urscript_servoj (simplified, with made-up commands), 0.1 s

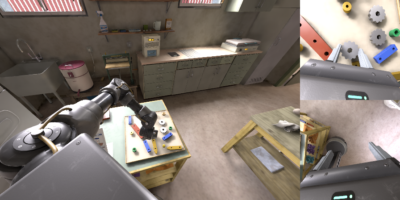R joints -27 134 18 109 -61 31 135, 450 -468 1203, 0 0 -100, 0 -100 0, 110. L joints 74 33 -122 110 -58 -54 7, 469 286 835, 44 17 -88, 37 -93 0, 52. Torso joints 845. Base. Head 35 41. Camera 119 48 1548, 61 43 -66, 57 -82 0
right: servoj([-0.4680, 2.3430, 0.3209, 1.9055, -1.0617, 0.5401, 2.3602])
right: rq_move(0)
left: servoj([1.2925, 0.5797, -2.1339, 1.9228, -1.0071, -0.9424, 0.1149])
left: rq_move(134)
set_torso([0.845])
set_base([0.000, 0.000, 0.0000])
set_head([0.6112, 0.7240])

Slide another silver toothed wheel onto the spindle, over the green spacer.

right: servoj([-0.4683, 2.3426, 0.3219, 1.9089, -1.0610, 0.5375, 2.3637])
left: servoj([1.3690, 0.6490, -2.1477, 1.9879, -0.9901, -0.9070, 0.0468])
left: rq_move(157)
set_torso([0.846])
set_base([0.000, 0.000, -0.0001])
